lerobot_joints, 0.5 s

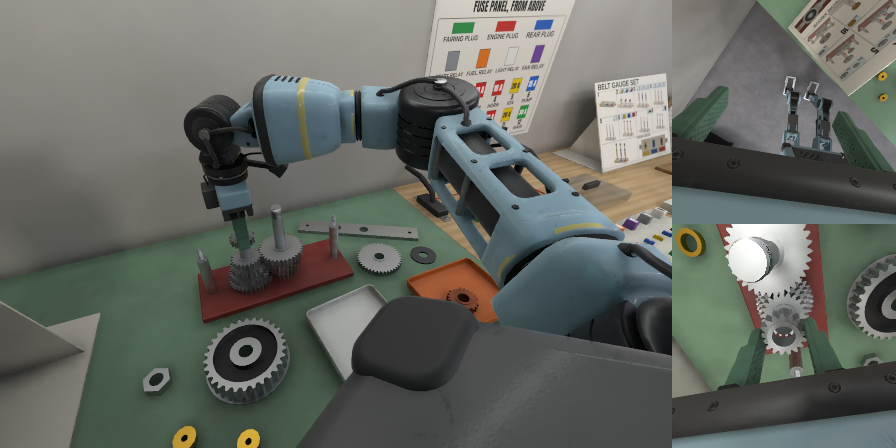R joints 130 48 -107 83 -80 86 -27, 570 -339 136, 1 -1 -100, -87 50 -1, 41. L joints 5 144 44 95 141 -94 37, 425 260 398, 0 0 -100, 0 -100 0, 110. Torso joints 428. Base. Head -54 36. Camera 154 -71 493, 48 -65 -58, -81 -59 0
{"right_j1.pos": 130.1, "right_j2.pos": 47.9, "right_j3.pos": -107.3, "right_j4.pos": 83.0, "right_j5.pos": -79.5, "right_j6.pos": 85.8, "right_j7.pos": -26.8, "right_grip.pos": 37, "left_j1.pos": 4.9, "left_j2.pos": 144.1, "left_j3.pos": 43.6, "left_j4.pos": 94.8, "left_j5.pos": 140.8, "left_j6.pos": -94.4, "left_j7.pos": 37.4, "left_grip.pos": 100, "t1.pos": 427.9, "forward.pos": 0.0, "left.pos": 0.0, "turn_left.pos": 0.0, "pan.pos": -53.7, "tilt.pos": 35.7}

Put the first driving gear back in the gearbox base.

{"right_j1.pos": 128.9, "right_j2.pos": 48.0, "right_j3.pos": -107.5, "right_j4.pos": 83.2, "right_j5.pos": -80.2, "right_j6.pos": 84.6, "right_j7.pos": -26.6, "right_grip.pos": 28, "left_j1.pos": 4.9, "left_j2.pos": 144.1, "left_j3.pos": 43.6, "left_j4.pos": 94.8, "left_j5.pos": 140.8, "left_j6.pos": -94.4, "left_j7.pos": 37.3, "left_grip.pos": 100, "t1.pos": 428.0, "forward.pos": -0.1, "left.pos": 0.0, "turn_left.pos": 0.0, "pan.pos": -53.6, "tilt.pos": 35.7}
